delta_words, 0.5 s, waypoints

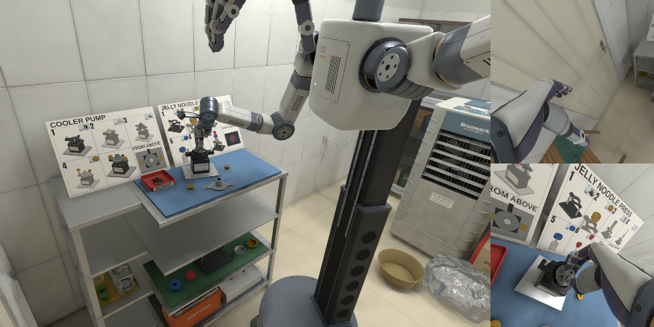R -165 526 1147, 0 100 0, -32 0 95, 7, tips 14 36 124, 24 58 125, 6 58 125, -10 43 56, -22 42 51. L 24 30 377, 0 100 0, 98 0 22, 96, tips 15 12 123, 21 -106 124, 4 -106 125, -13 -107 122, -28 -104 102. Camera 676, 3 47 88, 100 -6 0

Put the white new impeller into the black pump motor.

R left 2 down 1 away 1 close 7t502511497i499494498m500496498r500500500l500500500 L right 0
